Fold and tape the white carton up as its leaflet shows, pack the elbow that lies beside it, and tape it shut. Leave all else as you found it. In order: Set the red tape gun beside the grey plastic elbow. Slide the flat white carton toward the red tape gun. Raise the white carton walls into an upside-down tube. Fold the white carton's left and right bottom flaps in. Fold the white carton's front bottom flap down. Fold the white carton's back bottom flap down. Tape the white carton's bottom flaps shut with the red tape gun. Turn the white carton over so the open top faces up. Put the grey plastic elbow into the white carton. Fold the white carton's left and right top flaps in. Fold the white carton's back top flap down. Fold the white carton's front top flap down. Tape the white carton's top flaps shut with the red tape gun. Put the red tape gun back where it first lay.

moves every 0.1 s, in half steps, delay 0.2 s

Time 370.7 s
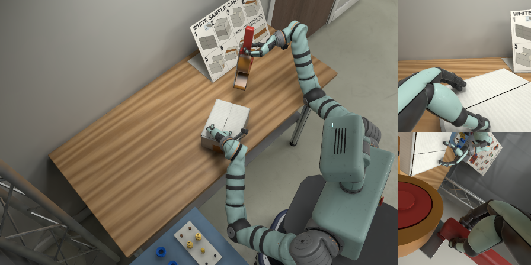C560 R543777507409526534463493407016t516522605i520550605m504550605e614815470 L515826440521574564591509460067t518499605i517419606m505420605e528830335

R522496528500510500500 L506508541500508498500i500501500 B487495522
R522496526502508500500 L506508539500508500500e498476526 B488496521
R522496526502508500500 L506508537498510500500 B488496520
R519496523500508500500 L505508535498508500500 B489496519
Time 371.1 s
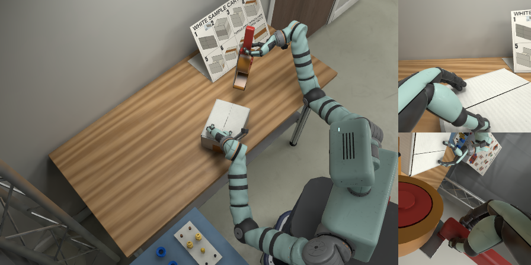C560 R543777507409526533464493407016t516522605i520551606m504550605e614814469 L515826440521574564591509460066t517499605i517420606m505420605e535826334

R519496521500508500500t499528489m500493497 L505508531500508500500 B490496518
R515496519500506498500 L504508527500506498500 B491496516
R512496514500506498500 L505508523498504498500 B493497513
R511496510 L503508519498504500500 B494498510
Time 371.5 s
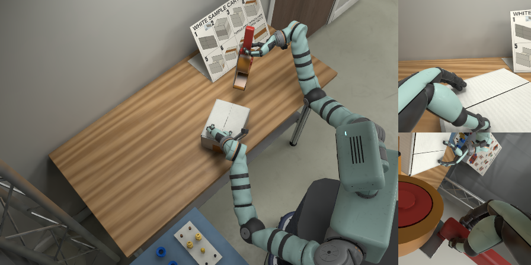C560 R542777507409526533464493407016t516522605i520551606m504550605e614814469 L515826440521574564591509460066t518499605i517420606m505420605e539821332

R507496507 L502508512 B496499507
R506494503500502500500 L503508507498502500500 B498499504
R500496500
hold
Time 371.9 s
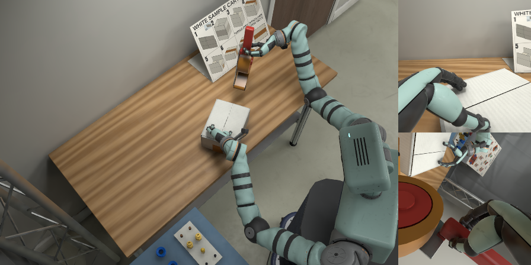C560 R542776506409526533464493407016t515522605i520551606m504551605e615813469 L515826440520574564591509461066t518499605i517420606m506420605e543818332

hold
R501494496502500500500
hold
R500496498
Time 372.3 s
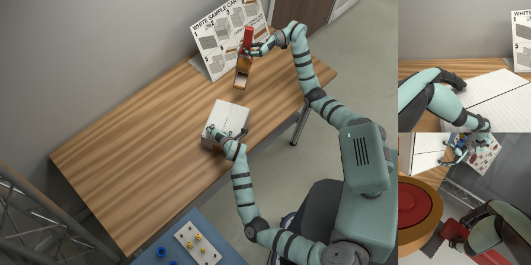C560 R542777507409526533464493407016t515522605i520551606m504551605e615813469 L515826440521574564591509460067t518500605i517420606m506420605e543818332

hold
hold
R494516475498500500500 L500498498500500500500
R489536456494502499500
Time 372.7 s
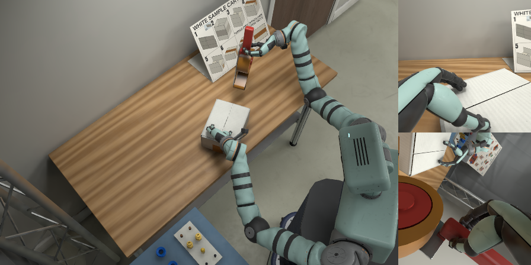C560 R542776507409526533464493407016t515522605i520551606m504551605e615813469 L515826440521574564591509460067t518499605i517420606m506420605e543818332

R489538464
R495534479496500499500
R496530485496498501500
R495526483496498501500
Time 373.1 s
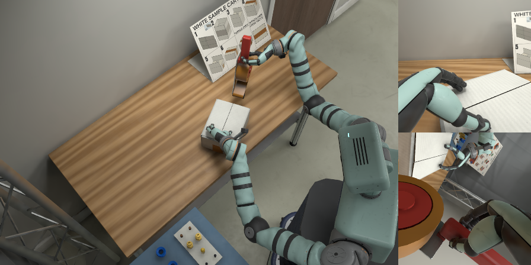C560 R540784500410527534463490408016t515522605i520551606m504551606e615820464 L514826440520574565591509461067t518500605i517420606m505421605e543818332

R492520476496500501500
R490512472496500501500e488520476
R489506468
R489502466498500502500
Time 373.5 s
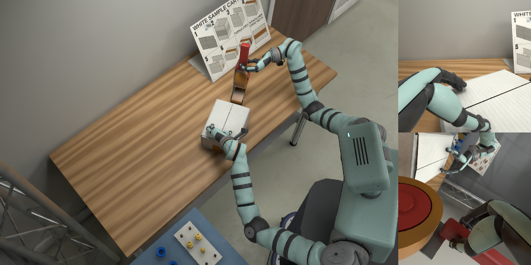C560 R539790496409527532463486408016t515522605i520551606m504551606e615826460 L515826440520574565591509461067t518500605i517420606m505421605e543818332

R489500466496500501500
R489498468496500501500
R489498468496498501500
R489498468495498503500
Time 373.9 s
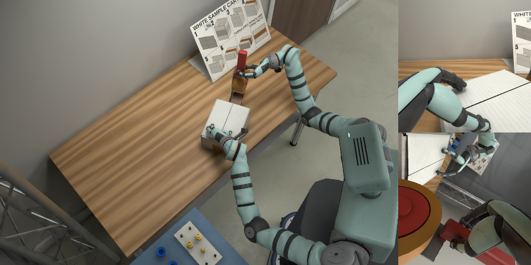C560 R536792490409527532463484409016t513522604i520550606m504552606e614830456 L515825440520574565591509461067t518500605i517420606m505421605e543818332

R489496468495500503500
R488496470496500501500t506527490m500489496e485510481
R493496481
hold
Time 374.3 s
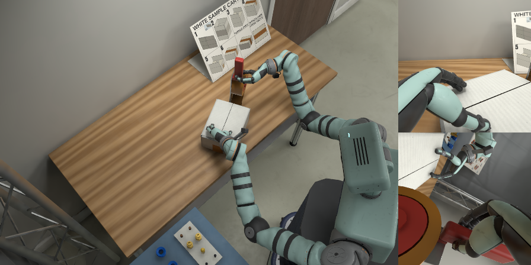C560 R534792483409527531463480409016t509523604i520549605m505554606e612833452 L515825440520574565591509461067t518500605i517420606m505421605e543818332

Rt509528489m499488495
hold
R501496496498500502500t510532486i497479489m499487494
R497496491489500504500t511534484i497478488m500485493
R496496485481500507500t512535484 Le492492499
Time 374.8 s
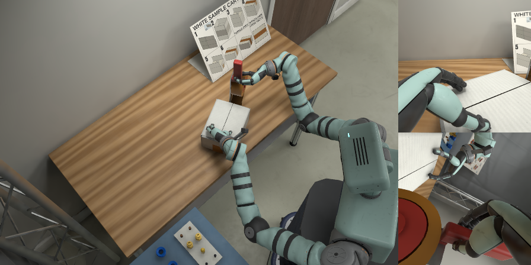C560 R533792482409527531464479409016t509523604i520549605m504554607e611833451 L515825440520574565591509461067t518500605i517420606m505421605e543818332

R495494483478500511500i499479490 L500506498
R495494483476500510500t515535483i500480490 Le492490497
R495496483476498510500t517535483
R494494485478498511500t519536483 L503506496
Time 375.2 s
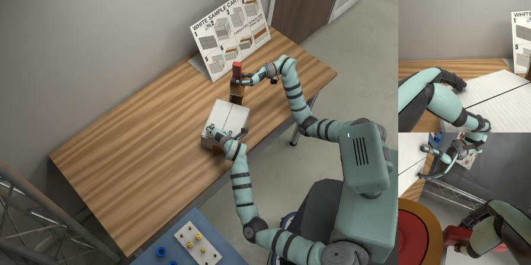C560 R532792479407526527465465413016t504523604i518547605m505554607e610836448 L514826440520573565591509461067t518500605i517420606m505421605e542817332

R498486490485500506500t522536483i500483492
R499476494 L500506498
R501472496t525537482i500485492m498484492e487488504
R501470496t525536482i498483491m498483492
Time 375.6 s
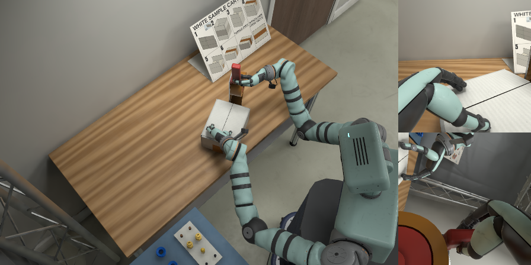C560 R531791477406525524467453418015t501523603i518545604m506554607e609837444 L515826440520573565591509460067t518500605i517420606m505421605e541816331

R499472496
R499474496
R499482496
R501490496i498483490m499482491
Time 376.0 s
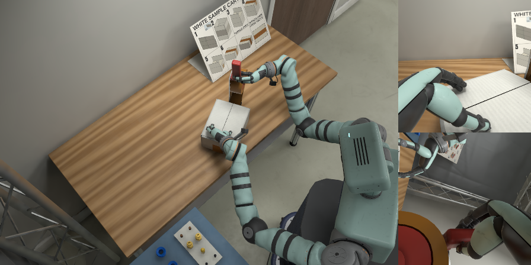C560 R531786477406525524467454418015t502523603i519545604m505555607e607835446 L515826440520573565591509460067t518500605i517420606m505421605e541816331

hold
hold
R499510496502500500500i499485492
R499524496507500497500 L502506498
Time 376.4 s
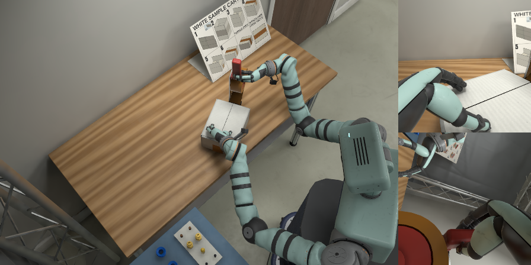C560 R531784477406525524467454418015t501522603i517545604m503554607e607834447 L514826440520573565591509460067t518500605i517420606m505421605e541816331

R500530498509500495500 L502508498
R500528498509500497500
R500516498493498503500
R501504496478498509500e490510476
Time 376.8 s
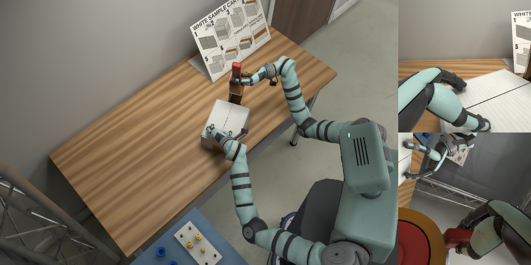C560 R531790478407525526466461415016t503522603i518545604m503554607e609836446 L515826440520573565591509460067t518500605i517420606m505421605e541816331

R499498494474500510500
R499494494474500510500
R499486496483500507500
R499476496491500505500
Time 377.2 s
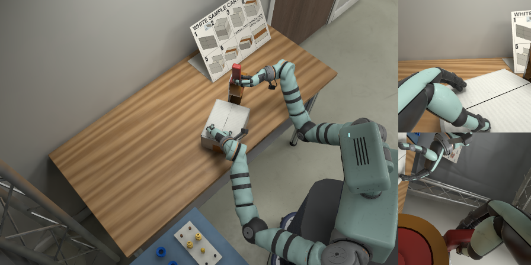C560 R531792477406524523468449420015t500522603i518544604m503555607e608838442 L515826440520574565591509460067t518500605i517420606m505421605e541816331

R499472494i499487493m501483491
R499472494
R499472496t527537482m500482490
R501474496m499480489
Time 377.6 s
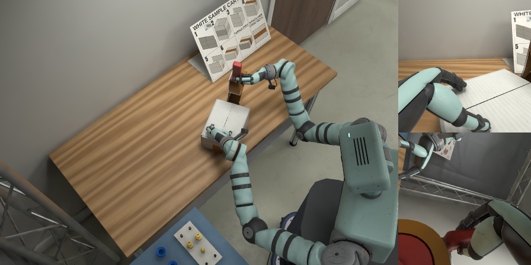C560 R531788477405523522469445422015t500522603i518544604m504555607e607837442 L515826440520574565591509460067t518500605i517420606m505421605e541816331

R501482496
Rm501483491
Ri499489494
hold
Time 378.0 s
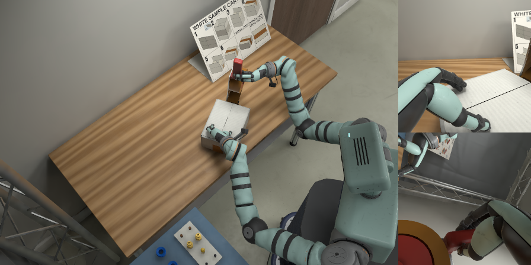C560 R531785477405523522469445422015t499521602i517543603m502555607e607836444 L515826440520574565591509460067t518500605i517420606m505421605e541816331

Ri500490495m502482490
R502492498504500499500i502491496m502482490
R504488503513498496500
R505486505517498495500i500488494m499480489e499484520
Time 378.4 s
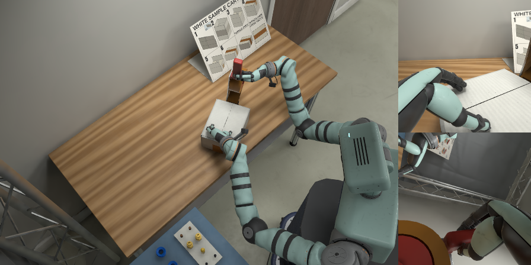C560 R531785477405523522469446422015t499522602i516545604m504554606e607836444 L515826440520574565591509460067t518500605i517420606m505421605e541816331

R505486505517500493500i499485493e499484520
R504486503517500493500t523537482m498479488e501484520
R504486501519500493500
R502484500519500493500t519538482i496481490
